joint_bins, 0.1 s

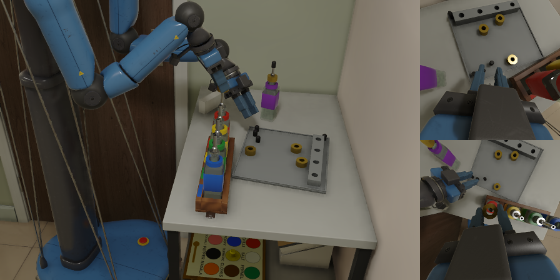R joints -38 6 123 0 -104 0, 428 56 242, 33 26 -91, 62 -79 0, 33. L joints 6 -13 109 23 -60 -35, 490 183 97, 61 -27 -74, -41 -91 0, 26. Torso joints 825. Base. Camera 770 -1067 807, -26 80 -54, 94 33 2

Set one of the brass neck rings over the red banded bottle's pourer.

128 126 125 128 133 128 57 128 128 128 128 128 128 70 128 128 128 128
